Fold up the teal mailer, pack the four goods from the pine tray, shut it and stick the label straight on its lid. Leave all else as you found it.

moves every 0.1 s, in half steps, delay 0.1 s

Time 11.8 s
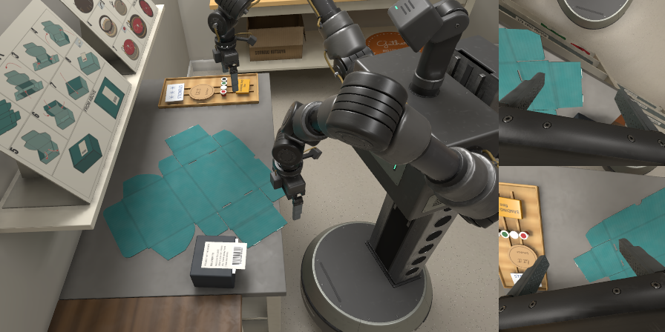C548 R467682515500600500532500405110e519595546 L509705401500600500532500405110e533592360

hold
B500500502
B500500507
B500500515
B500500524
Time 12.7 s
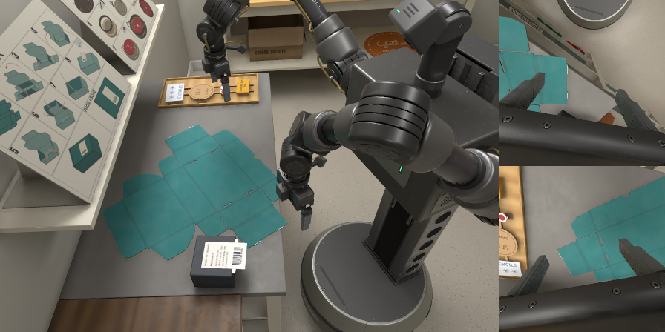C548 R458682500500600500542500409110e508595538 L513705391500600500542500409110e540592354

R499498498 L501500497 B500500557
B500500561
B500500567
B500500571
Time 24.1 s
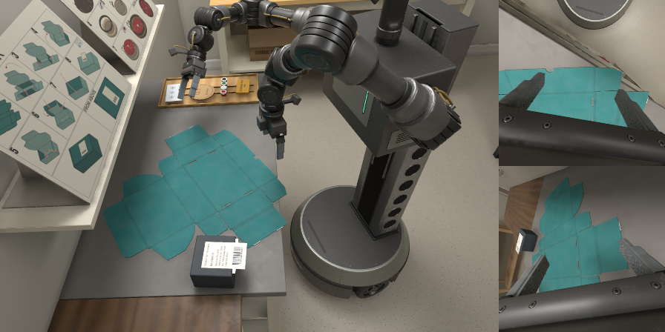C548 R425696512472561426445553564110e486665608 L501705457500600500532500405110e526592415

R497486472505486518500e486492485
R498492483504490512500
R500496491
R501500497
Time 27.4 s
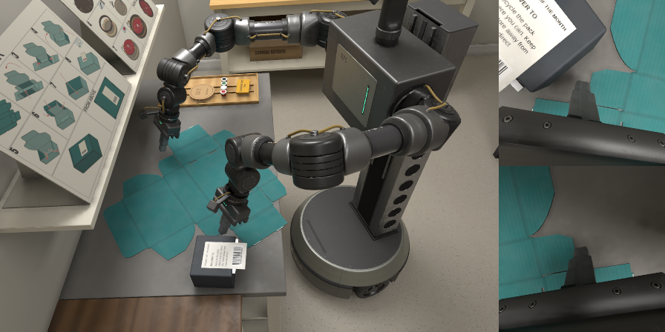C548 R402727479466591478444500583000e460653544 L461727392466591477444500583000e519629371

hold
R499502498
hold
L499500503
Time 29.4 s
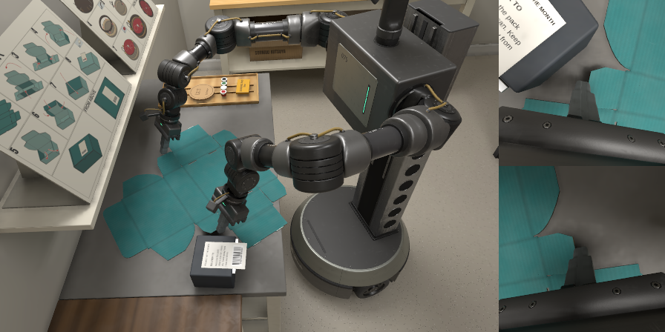C548 R403727477469591473445505583000e460654544 L459728394464591481444495583000e519631370

R486512521494500496500 L514510479507500505500
R484538522 L515540477503500501500
R494552510500500500500 L506554490499500498500e493528499
R504542494 L495542507e483522515
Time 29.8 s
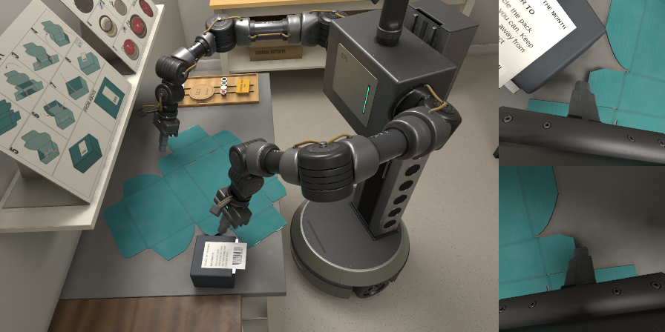C548 R402730479471591470444510582000e460657546 L461730392462591485444490582000e522635365

R507518487 L489514514
R510488488494500496500 L493486513507500505500
R509468491484500490500 L496468509515500512500
R511456486479500486500 L493458513522500516500
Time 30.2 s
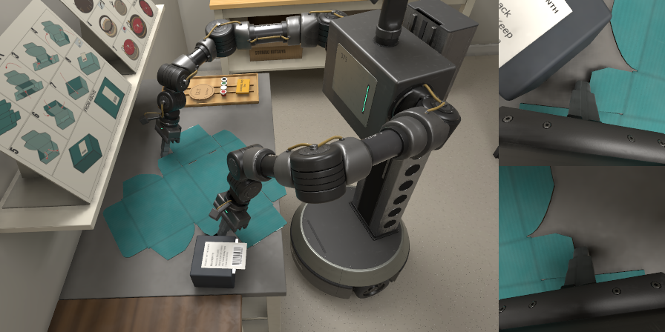C548 R403732477473591468445512582000e460658546 L459732394460591486444488582000e522635364

R513456482479500486500 L489456519521500514500
R514458479480500488500 L485458523520500512500
R517462476482500487500 L482462527518500513500
R521470467483500488500 L478470531517500512500
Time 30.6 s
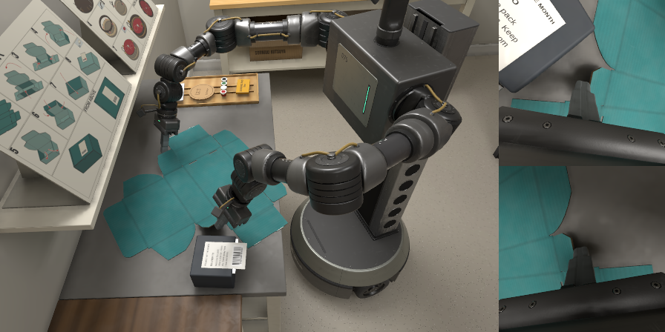C548 R405725474480588457446527580000e460657549 L457725397453588497446474580000e527634359

R527478460487500491500 L474478538513500509500
R534488452489500492500 L468488548511500508500
R538496443490500494500 L460496558510500506500e474508529
R539510440490500494500 L459510561511500508500e468518534
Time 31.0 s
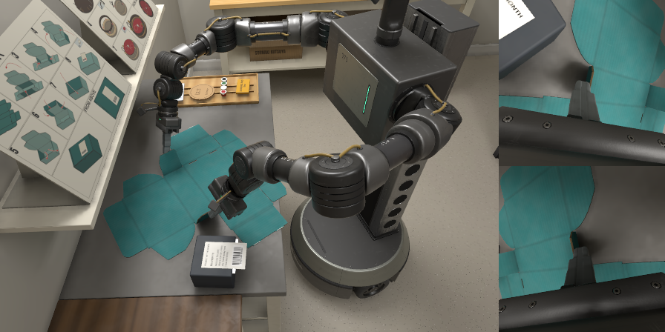C548 R411720465486584448449539576000e460657548 L451720405446584506448461576000e525635361

R541522439487500493500 L459522561511500508500
R535536446490500494500 L465536554510500506500
R532544452493500495500 L467544546506502504500
R524542463 L475542535
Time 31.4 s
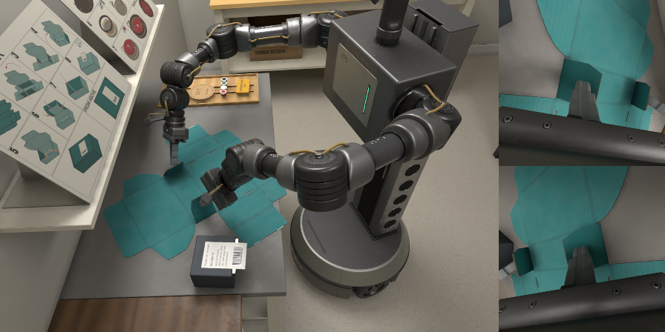C548 R418724455489581443450546574000e460662545 L444724416443581511450455574000e520640366

R520536472 L482536527501500502500
R512522485 L491520518
R504504496 L498504505
R494476510504500504500 L508478489496500497500
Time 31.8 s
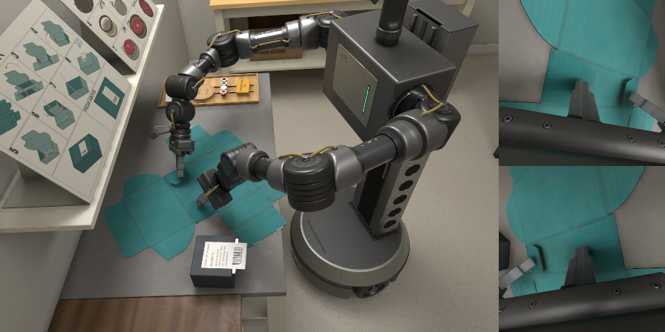C548 R421731449490581442451547573000e461668542 L440731421442581512450453573000e516646370

R484454526511500508500 L517454476489500492500
R470436547521500514500 L531436455479500486500e512422505
R460432563530500519500 L544430440472500480500
R454430568533500521500 L546430432466500477500
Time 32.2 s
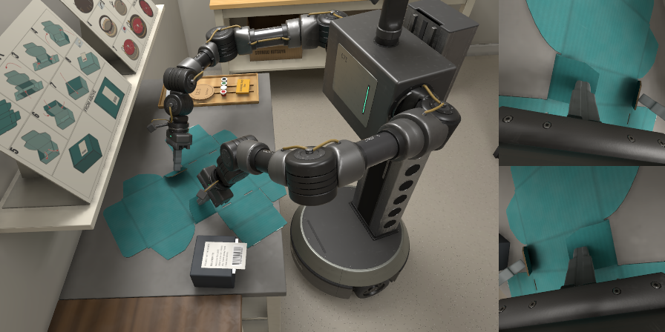C548 R418724454486584447449540576000e460661543 L443724417446584507448460576000e517638370

R463438568534498519500 L550438439468500476500
R496466581534496505500e504436503 L574466465483502471500
R532494598533496490500e506440526 L604494492498504465500
R557512608530496480500e508442538 L622512510506504463500
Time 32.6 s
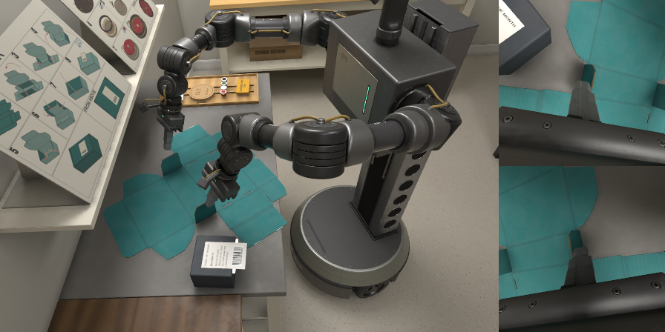C548 R412712468477591466444516582000e460646542 L454713406460591491445484582000e521623373

R568518607529498478500e511440539 L625518522507504465500
R577524598526498480500e512446537 L620524533507502470500
R583532593523498484500e510468542 L616530542508502471500
R586534586521498485500e509480540 L613534546506500472500
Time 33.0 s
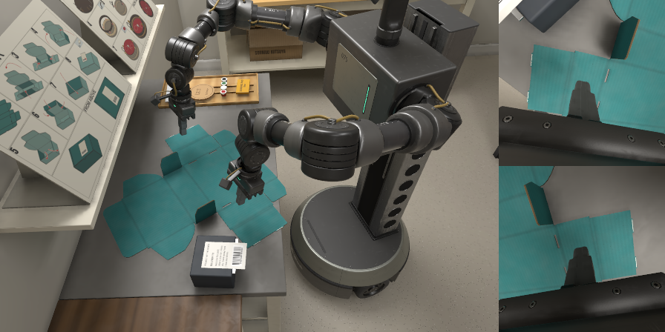C548 R425715488489598485444507583000e462635550 L477716410481598496444493583000e524621369

R585538585521500485500e509486540 L609536548504500473500
R579550577516500487500e506502544 L599550544503500480500
R567560562510500493500 L582560534503502487500
R541546537504500496500 L551546521503500492500
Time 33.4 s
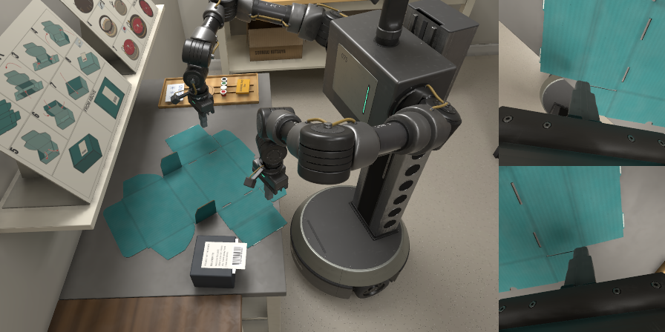C548 R442725506499600499444500583000e464634561 L500725419497600499444499583000e521627370

R516520514 L521522510
hold
hold
hold
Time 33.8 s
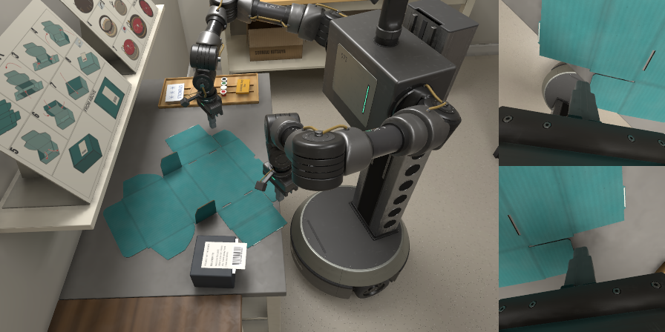C548 R446729509500600500444500583000e464636563 L505729421500600500443500582000e520630370

hold
hold
L500498500
hold
hold
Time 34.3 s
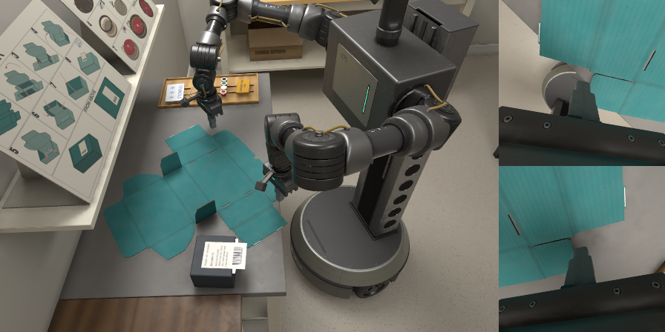C548 R446729509500600500444500583000e464636563 L505729421500600500443500583000e520630370

hold
R504520500 L502520504
R507540501 L501538506500502500500
R507540501 L499540507e486526512
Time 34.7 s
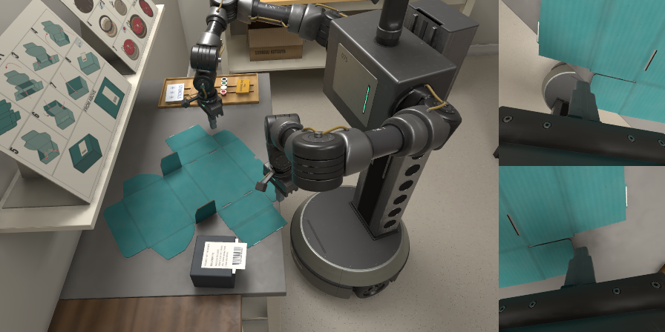C548 R446731509500600500444500583000e464637563 L505731422500600500444500583000e519630371

R505526497 L496526506
R505510493 L497510508
R508500489 L496500509
R506492490499500498500 L495490507501500502500
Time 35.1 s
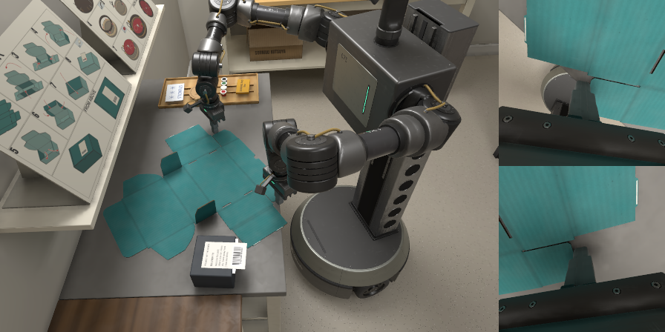C548 R447735509500600500444500583000e463640562 L504735423500600500444500583000e517634373

R504482494496500497500 L496480504504500503500
R504470491493498495500 L495468507507500505500
R508462489491498496500 L495462512510500506500
R510458484490500494500 L490458516510500506500
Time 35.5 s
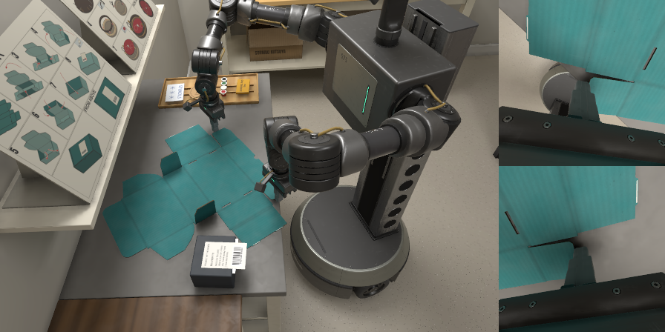C548 R448732508502600498444503583000e463639562 L504731424499600502444498583000e518632372

R510462484490500494500 L490464516510500506500
R498486501490500494500 L501486497508500507500
R486512521 L514512479507500505500
R485540523 L515540477503500501500
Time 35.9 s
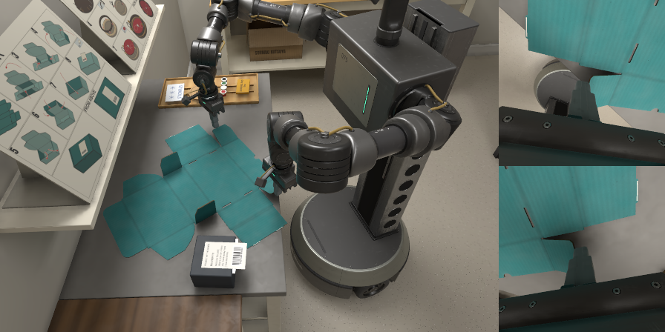C548 R448727507505600492444509583000e465636566 L503727424495600507444491583000e521629368

R493552508501500502500e495524498 L506552490499500498500
R504542494 L496542506
R507516487500500500500 L491516513500500500500
R510488488493500495500 L491488513508500507500
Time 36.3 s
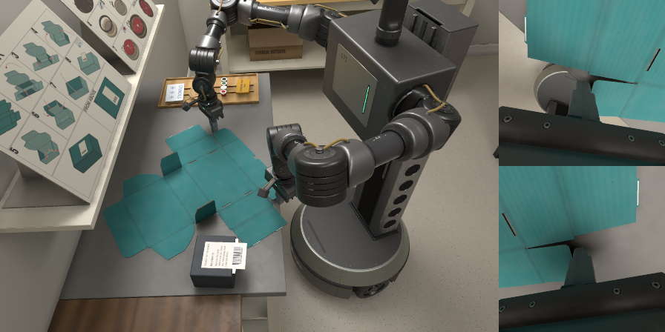C548 R447735509505600493444509583000e464641566 L504735423496600507444491583000e521636366

R510466488484500490500 L494468510515500512500
R511456486479500486500 L493458513521500514500e538482456
R512456480479500486500 L488456517521500514500e536482461
R513460478479500486500 L485458523520500512500e529490469
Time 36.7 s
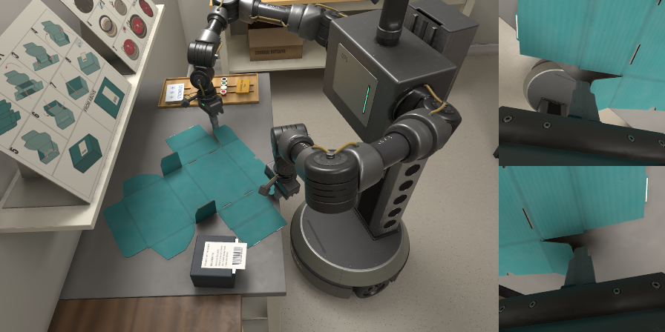C548 R449729506512598483445521581000e465640570 L503729425488598517445479581000e525635361

R518462473480500488500 L480462528518500513500
R522470469484500490500 L479470533516500510500
R528478461487500491500 L473478540513500509500
R534488452489500492500 L468488548513500507500
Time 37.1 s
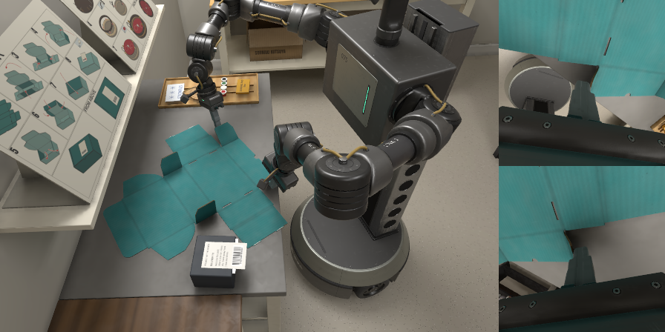C548 R453722501519594471447534578000e467640574 L499722431481594528447466578000e529633357

R538496443489500492500 L460496558511500508500
R541508439489500492500 L459508561511500508500
R541522439489500492500 L459520561511500508500
R537536445490500494500 L465534554510500506500e468540530
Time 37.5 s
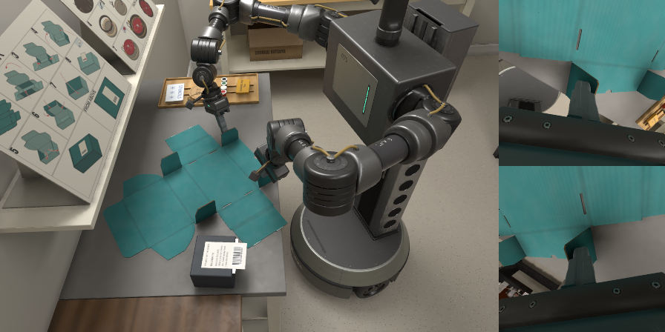C548 R460722490524590465449543575000e465642571 L491722442476590535449457575000e524636361

R530544453493500495500 L469544545506500504500
R526542462 L476544537504500503500
R520536472 L481536530
R512520483 L490520516
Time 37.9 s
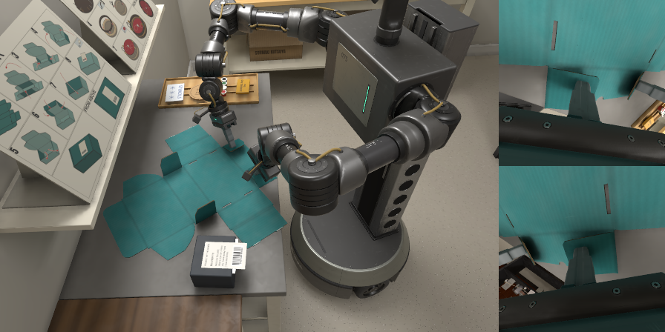C548 R466731480527588461451547573000e463651565 L485731451474588539451453573000e517646369

R504504496501500502500 L497504504
R494478510504500504500 L508478489496500497500
R484454526511500508500e504450504 L519454475489500492500
R470436547520500512500e508426503 L531438455479500486500
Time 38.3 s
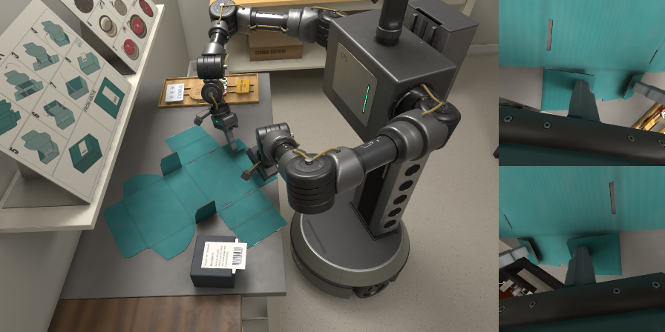C548 R466729481525589463450545574000e463650564 L485729451475589538450455574000e517646369

R458432564528500520500e512416496 L543432438470500481500
R454432568533500521500 L546432432467500479500
R451438567534500523500 L544438428466500477500
R428462566530500519500 L535462406472500480500e530436494
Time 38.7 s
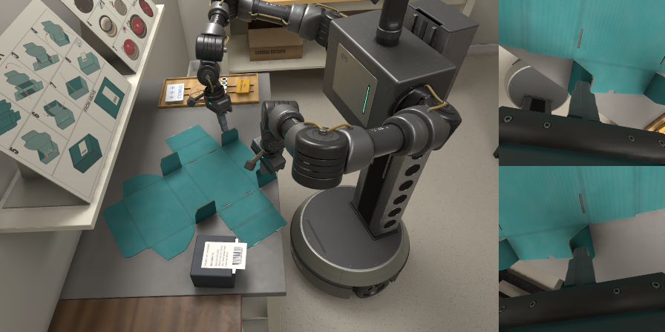C548 R458716493513597480446524580000e465635565 L493716439486597520446476581000e520628371

R397490563519500515500 L525490382479500486500e542468459
R375514554508502521500 L510514365486500489500e547498438
R369526542497502530500 L498528367488500490500e542514441
R366532536490502539500 L489534369489500492500
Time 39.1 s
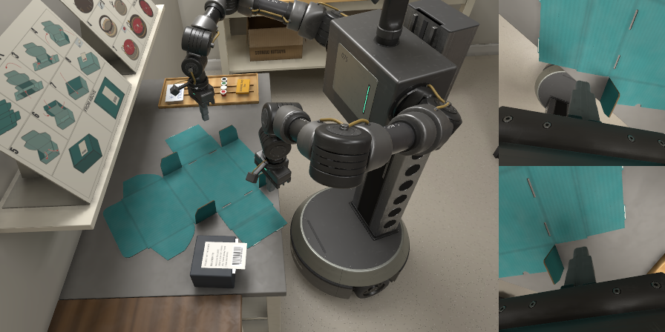C548 R435715504497599489444507583000e466630564 L497716413496600506444493583000e530621362

R370536535487502540500 L491538377490500494500
R390554535489502535500 L498554394491500496500
R418568533492500524500 L502568416494500496500
R451554523496500513500 L503554449
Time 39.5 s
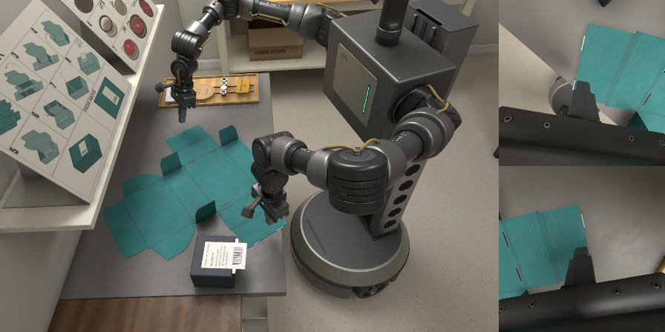C548 R414725511476595482444501583000e465639570 L496726392500600501444499583000e535629353

hold
L502502499498500501500
hold
hold
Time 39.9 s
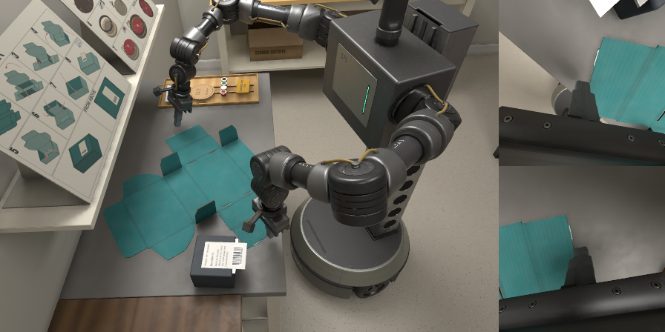C548 R411728513473595482444500583000e465641571 L497729389500600500444500583000e535631352

hold
R499502498
R499502498
hold
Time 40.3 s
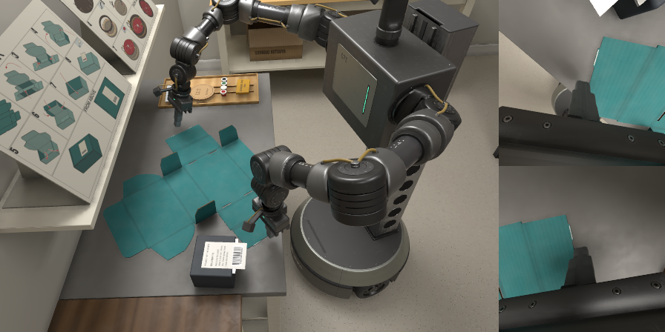C548 R411728512473595482444500583000e465641570 L496729389500600500444500583000e535631352

hold
hold
R501520497 L497518499
R500536496501500502500e495516489 L497536499
R500538496e495516489 L498538501
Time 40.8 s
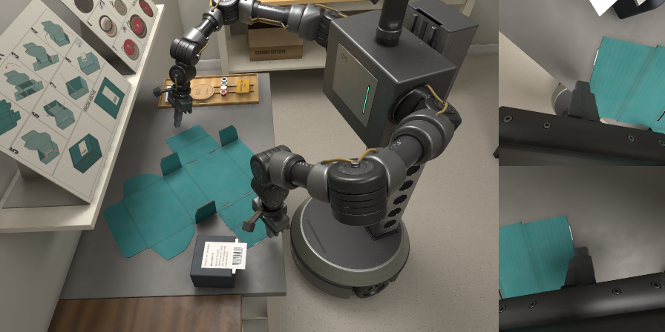C548 R411729512473595482444500583000e465642570 L496730389500600500444500583000e535631352

R501524493 L496526502
R505510493 L495510507
R509500491 L495500512
R507492492496500497500 L496488509501500502500
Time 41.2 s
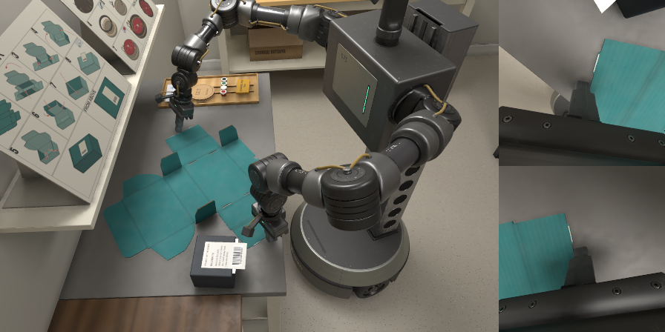C548 R411734511472594482444499583000e464644569 L496735390500600500444500583000e533635352

R504480491496500496500 L496478504504500504500
R505464488493498495500 L495464507508500507500e520476490
R511454486490498494500 L491454513510500506500
R514448479487498493500 L486448521511500508500
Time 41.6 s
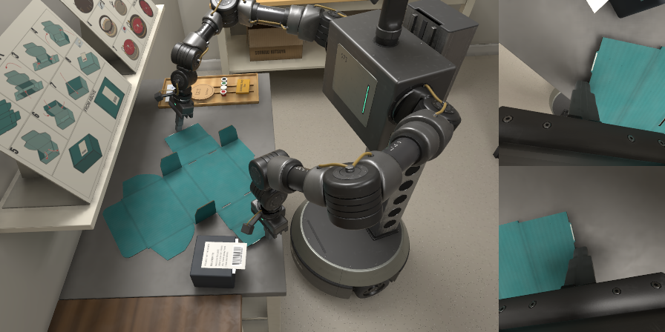C548 R411731510474595481444502583000e465643569 L495732391499600502444498583000e534633352

R519448470487500493500 L481448530513500509500
R524452463487500491500 L476452537513500509500
R524460463489498492500 L477460534513500507500
R504482491496498496500 L495480507504500504500
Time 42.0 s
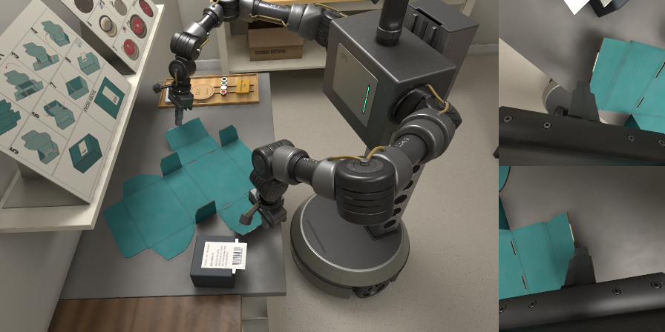C548 R414721506478594474445510583000e466639571 L492722395494599508444490582000e537628351

R481504525503500501500 L516502474497500499500
R470530542504500503500 L528532459
R474552538 L526554462e514528479
R485566523501500502500 L517566476497500499500e499536489
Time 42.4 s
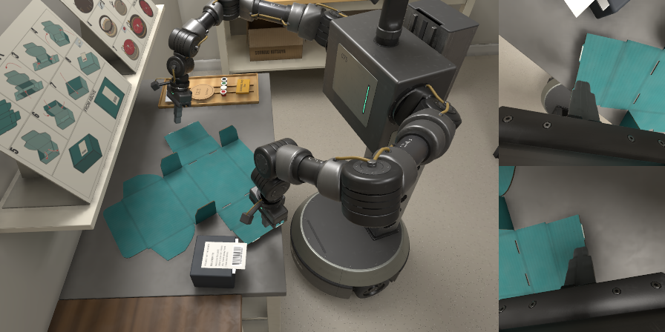C548 R413721509479594474444511582000e466639572 L494722392494599509444489582000e540628348

R494562510504500503500 L504562491496500497500e485532501
R503542496 L498542505e477526512
R509516487500500500500 L491516513500502500500
R511490486491500496500 L493490513507500505500
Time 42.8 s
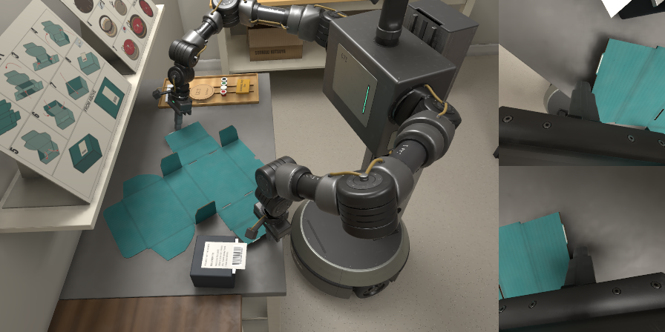C548 R411733511478594475444509582000e465645571 L495733390495600507444491582000e538635348

R508472489484500490500 L494474510514500511500
R510462488480500488500 L493460513521500514500
R512456483479500486500 L488456517522500516500
R515456477479500486500 L485456523521500514500
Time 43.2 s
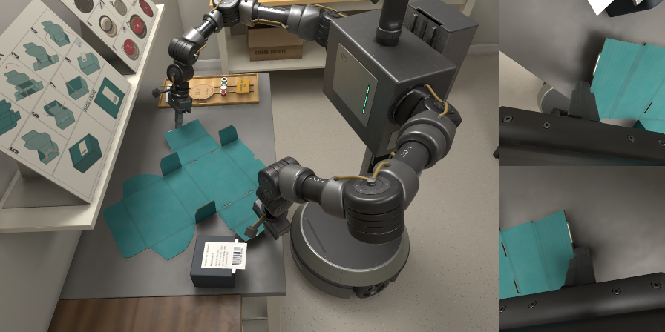C548 R412729509483593467445519581000e466645574 L494729392490598515445481581000e543635344

R518456473483500488500e505486511 L480458528517500512500
R520448469487500493500e505478506 L480448531513500507500
R522436469493500495500e504470500 L477434534509500504500
R528430459496500496500e504464494 L472428543504500504500
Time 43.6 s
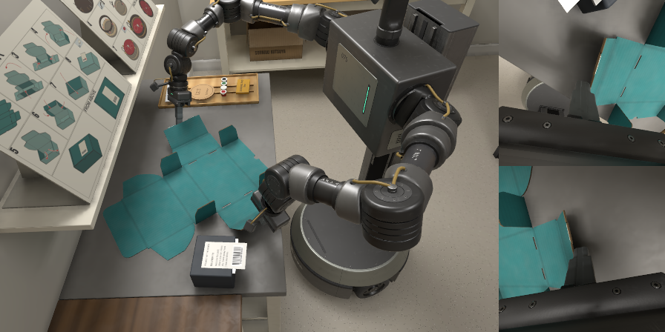C548 R416718503490589456447533578000e467641576 L490719398482594527447467578000e548631342

R535428446496500496500 L465430554504500504500
R545438434494500496500 L457438565506500504500
R550448426491500496500 L450448574509500504500
R553462419490500494500 L445460582509500504500e452480547
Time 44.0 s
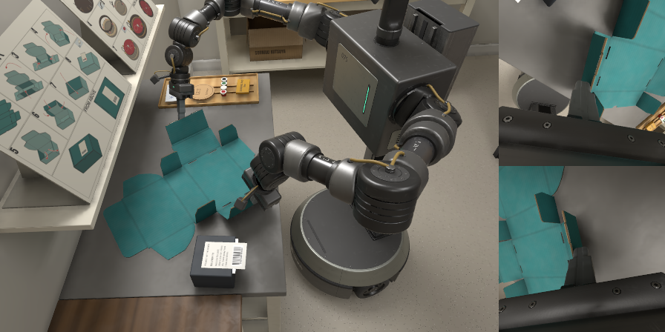C548 R424705492492588453448537577000e467635574 L483705409479593531448463577000e541625348

R556474416492498493500 L442474585508500507500
R558490415 L444490584
R555504418 L447504581
R553516424e487504453 L449516575
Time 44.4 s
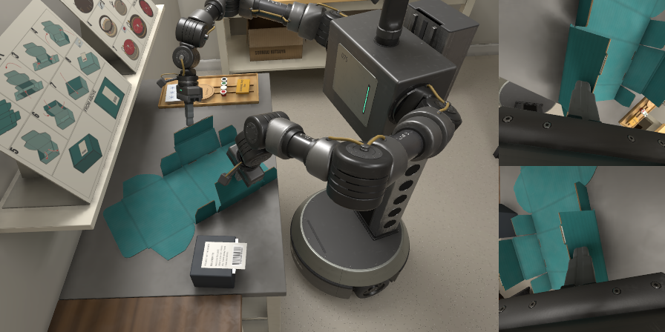C548 R433700478495586449449542575000e466634568 L473701423476591535449458575000e533624357

R544520437e489504456 L457520565
R513500482504500503500e499488480 L488500520496500497500
R480474528510500506500 L520474472490500494500
R458456564518500513500 L543456435482500487500
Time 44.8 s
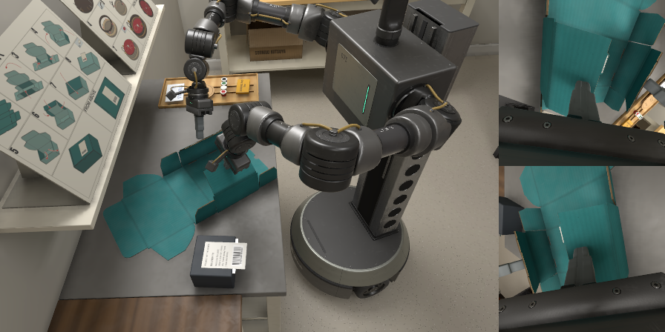C548 R441703467495586450449541576000e464634560 L465703435477591534449459576000e524625367

R450452574525500519500 L553452424476500483500e532432502
R449456577529500521500 L554456421470500481500
R456464572530500519510 L545464430470500481519
R496484554523500511509 L511484468478500484500
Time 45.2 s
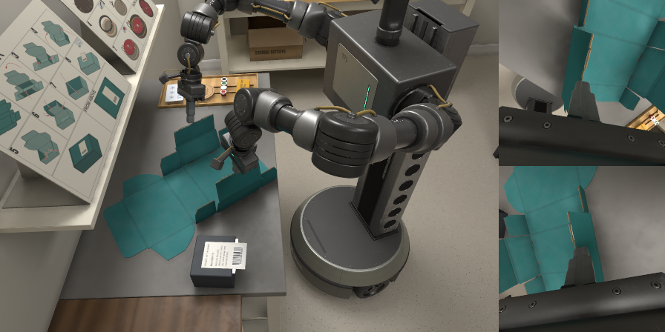C548 R431693482484592465445521581000e468622562 L476694420487598518445478581000e531611367

R539504532515500503516 L471504510486500489539
R564518524511500499500 L447518536492500493500
R567520522511500499514 L440518546493500495540
R570518518510500497500 L441516543494500496526
